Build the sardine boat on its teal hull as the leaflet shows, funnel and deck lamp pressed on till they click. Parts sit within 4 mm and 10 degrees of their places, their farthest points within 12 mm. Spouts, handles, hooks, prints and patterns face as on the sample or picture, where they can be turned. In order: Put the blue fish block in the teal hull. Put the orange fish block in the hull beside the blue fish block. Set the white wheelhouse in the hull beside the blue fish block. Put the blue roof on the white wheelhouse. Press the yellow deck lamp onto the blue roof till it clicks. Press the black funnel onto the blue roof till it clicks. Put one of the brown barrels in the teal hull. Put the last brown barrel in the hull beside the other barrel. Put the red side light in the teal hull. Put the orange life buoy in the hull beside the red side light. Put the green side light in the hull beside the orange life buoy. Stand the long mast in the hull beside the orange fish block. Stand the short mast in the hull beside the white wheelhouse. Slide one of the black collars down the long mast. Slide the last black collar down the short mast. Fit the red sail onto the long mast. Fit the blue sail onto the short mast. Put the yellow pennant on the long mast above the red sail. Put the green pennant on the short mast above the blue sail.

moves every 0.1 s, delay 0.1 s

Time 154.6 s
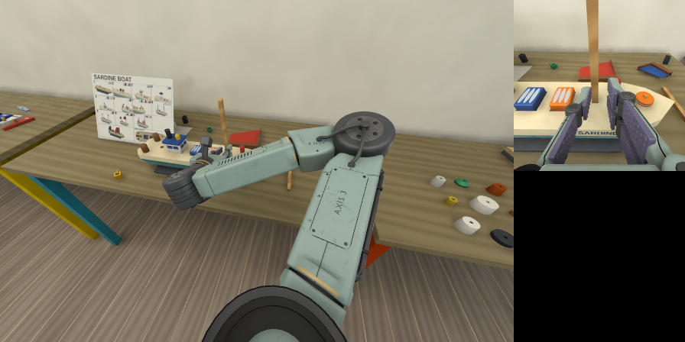C545 R473595370517533593598500482022e550552320 E512544

R542461507474500505500
R548467511472500506500
R550479513471499507500
R551490513470499507503e518513486
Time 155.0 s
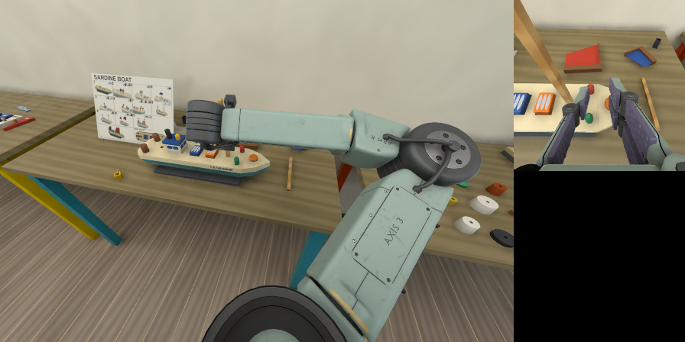C545 R490579372515565574598499481027e568550304 E512544

R551503512470499506500e510514495
R547515510470499505500e503510501
R544528510470499505500e498501503
R542539509468500505500e493495506
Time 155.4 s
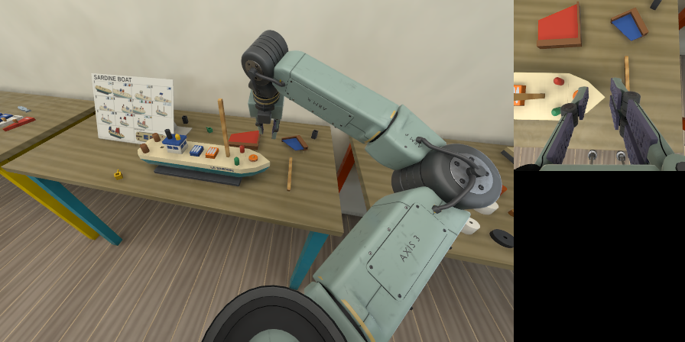C545 R514581378506594534599500483030e573555301 E512544

R538548507470500505500e489500514
R534553506471500505500e486506518
R528556503475500504500e486510519
R521554499481500503500e489512517
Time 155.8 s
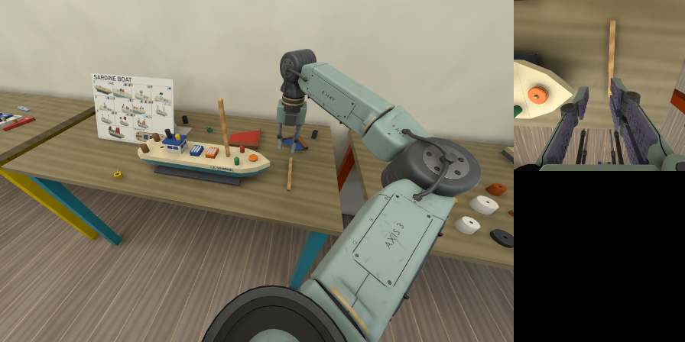C545 R527599381499600494599500483030e569556306 E512544

R512544496488500501500e495514510
R505532494494500500500
R500516496
hold
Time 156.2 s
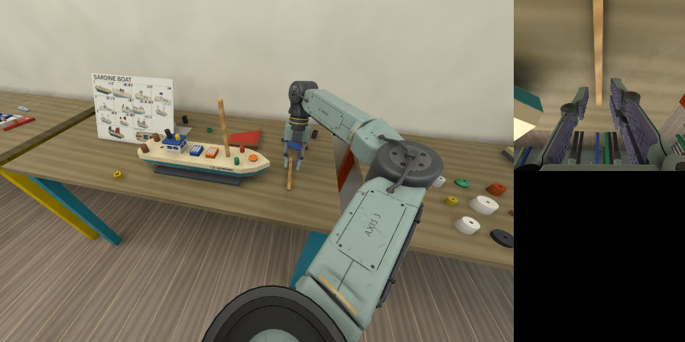C545 R533618379496596474599499483030e566562310 E512544

hold
hold
hold
R499509497
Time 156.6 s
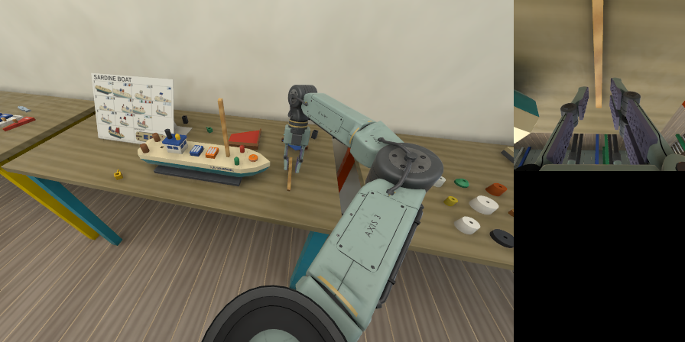C545 R533619379496597474599499483030e567562310 E512544

R499519493501499501500
R499524492
R499521494
R499512497
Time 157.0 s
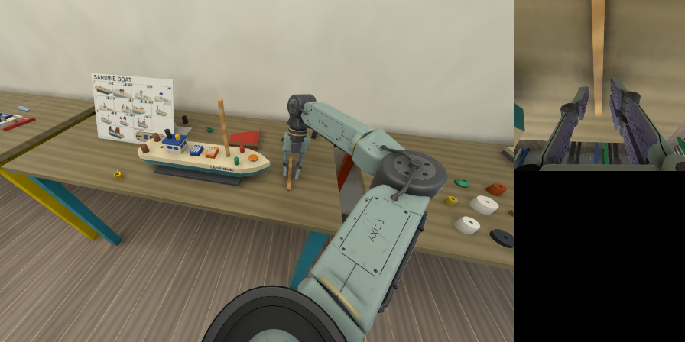C545 R533626377496597475599500484030e569565308 E512544

hold
hold
R500500500500500500470
hold
hold
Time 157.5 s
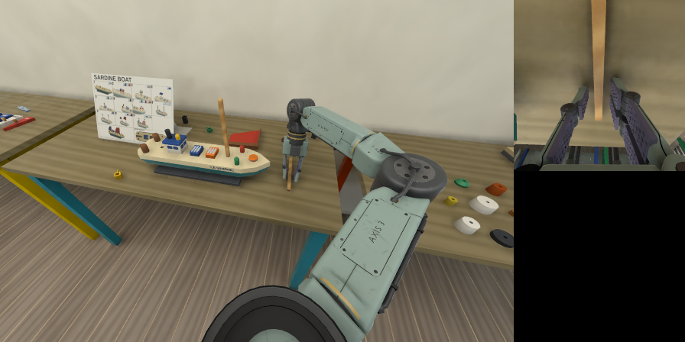C545 R533628376496597475599500484030e570567308 E512544

hold
hold
hold
hold
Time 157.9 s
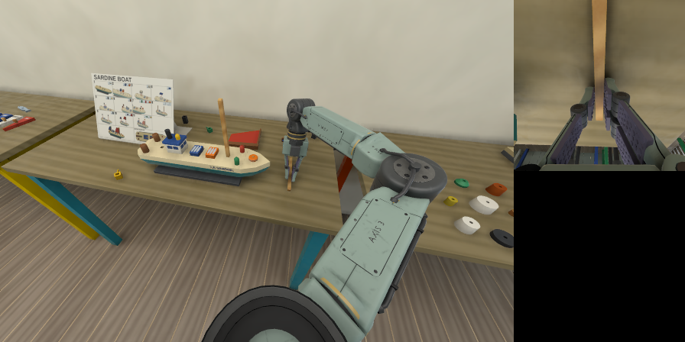C545 R533628376496597475599500484012e570567308 E512544

hold
hold
hold
R500488500
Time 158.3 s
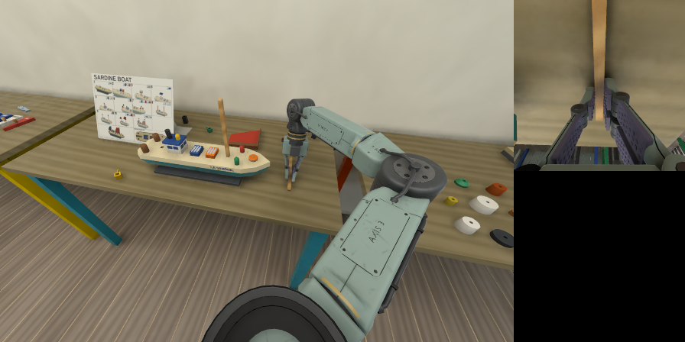C545 R533628376496597475599500484011e570567308 E512544

R500474501
R496459507503500499500
R492449514506500499500
R488443522509500498500
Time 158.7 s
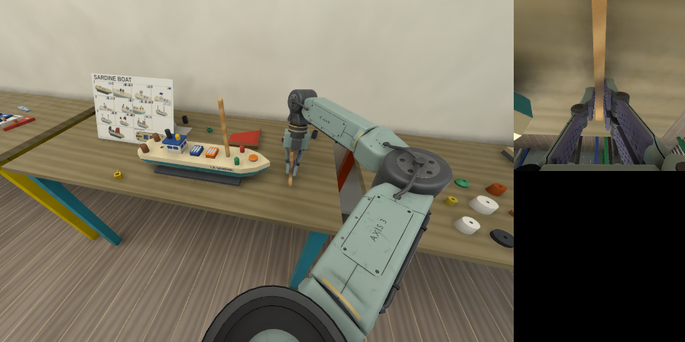C545 R532619377496597476599500484011e569562308 E512544

R486444526511500498500
R484445529513500498500
R483447530514501498500
R478448531515501497500
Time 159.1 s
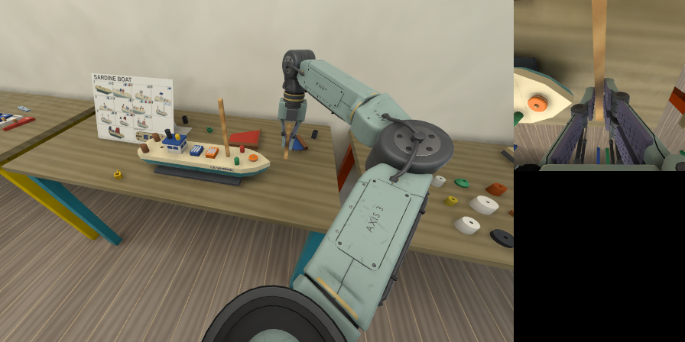C545 R527595388499600492599500484011e561550310 E512544

R473453531516500497500
R464458529517500497500
R457464526517500497500e477490510
R449471522518501497500e479498512
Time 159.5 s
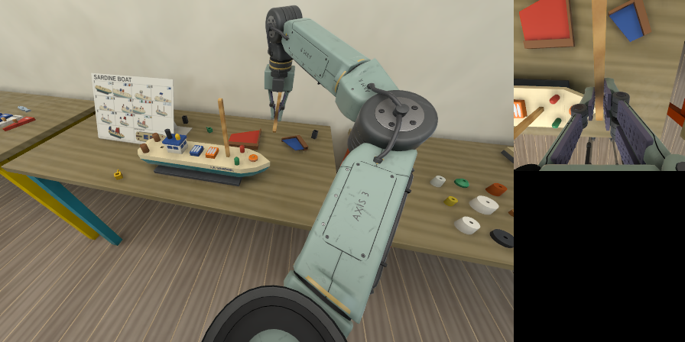C545 R515574401502599514599500484011e550540314 E512544

R444479520519501497500e481505514
R440485517519500496500e480509515
R438490514519500496500e478508515
R438495511519500497500e477510515
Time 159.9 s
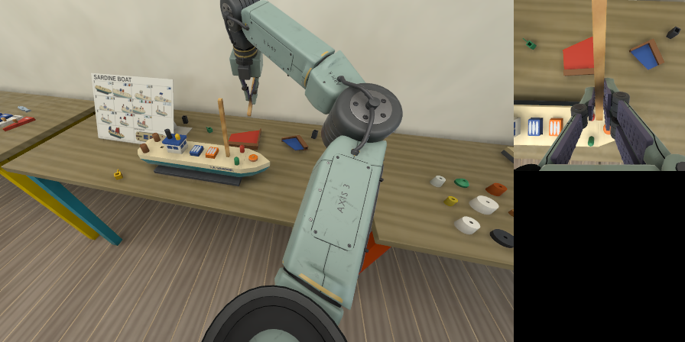C545 R491564409507592540599500483011e541541320 E512544

R437498509520500497500e474509515
R437500508519500497500e469513517
R436500506519500497500e464510515
R437502504518501497500
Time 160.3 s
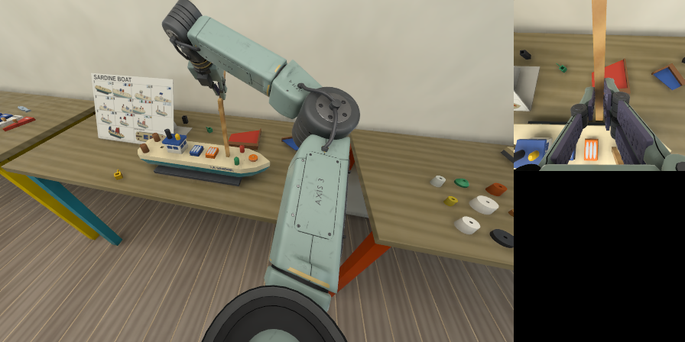C545 R461562413511574566598500483011e525546328 E512544

R437504501518501496500
R437507497517500496500
R439511492516500497500
R443516485515500498500
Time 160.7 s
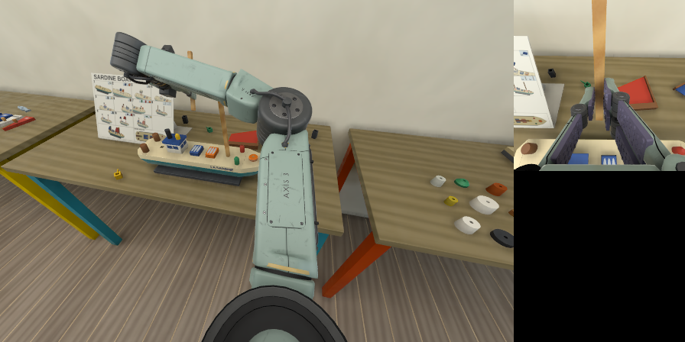C545 R438564413515557581598500481011e510546330 E512544

R449520478514500497500
R457526470513500497500
R463531465511500498500e470507499
R470537468510500498500
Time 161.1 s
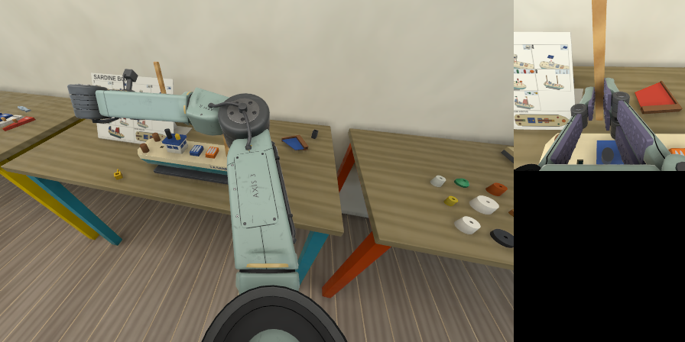C545 R415572403517538591598500481011e494550331 E512544

R476541473508500498500
R486539483505500499500
R494529493e489509500
R499515498501500500500
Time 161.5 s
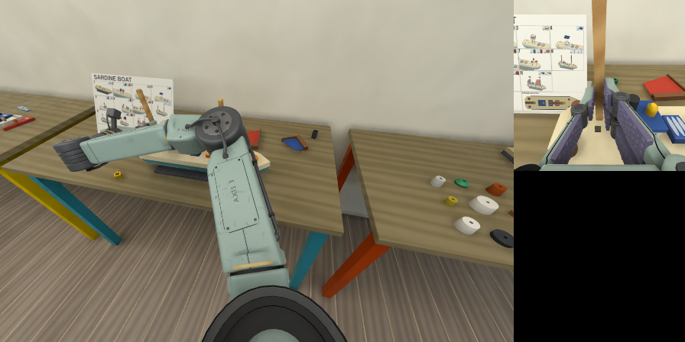C545 R405590392518526595598501482011e483557331 E512544

R500504500
hold
hold
R500505500
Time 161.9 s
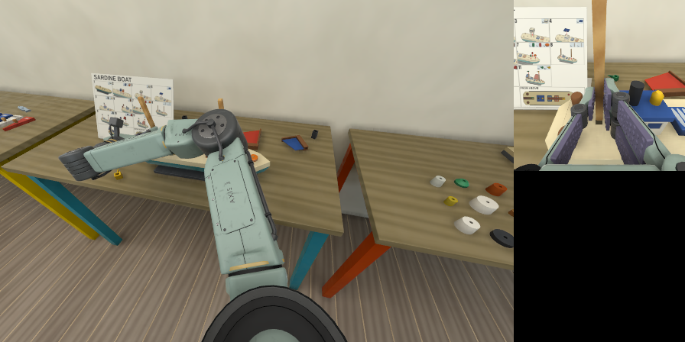C545 R405592392518525595598501482011e482557331 E512544

R500510501499501500500
R499513501e497504500
R499513501e496498498
R500513500e496497498
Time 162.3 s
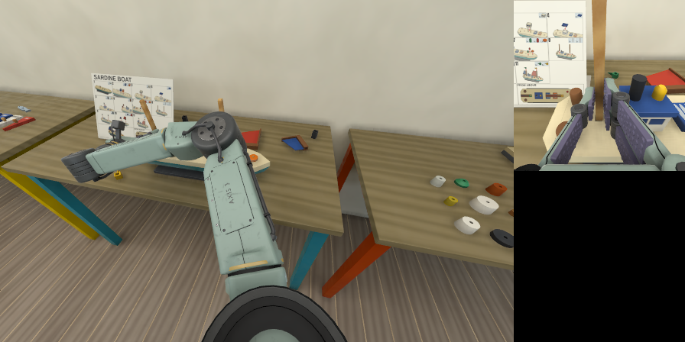C545 R405596392518526595598500481011e481558331 E512544

R501514500e497500499
R500517500e498503500
R500516500
R500511500
